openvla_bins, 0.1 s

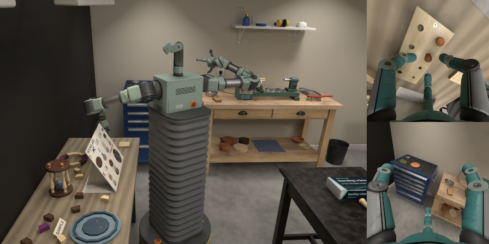R 188 -487 2418, -39 -17 91, 89 19 41, 142, tips 0 -82 147, 71 41 147, -71 41 147. L -602 119 2226, -3 93 37, 41 -32 86, 55, tips 0 35 146, 31 -17 146, -31 -18 147. Base. Camera 1014, 4 -93 -37

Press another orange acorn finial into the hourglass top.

128 128 128 128 128 128 255 128 128 128 128 128 128 128 128 128 128 133 130 128 128 128 58 128 128 128 128 128 128 128 128 128 128 128 128
